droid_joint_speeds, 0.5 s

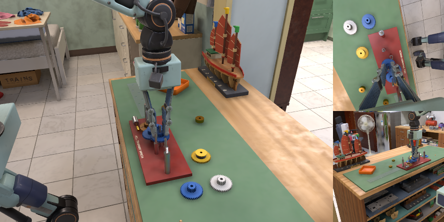R joints 54 34 53 100 -31 62 -80, 500 -125 77, 0 -1 -100, -100 0 0, 16. Torso joints 287. Base. Camera 378 -682 465, 21 83 -51, 97 -26 -2

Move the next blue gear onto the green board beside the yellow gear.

[-0.10, 0.00, 0.02, -0.37, 0.08, 0.34, -0.08, 0.94, 0.000, 0.000, 0.000, 0.000]
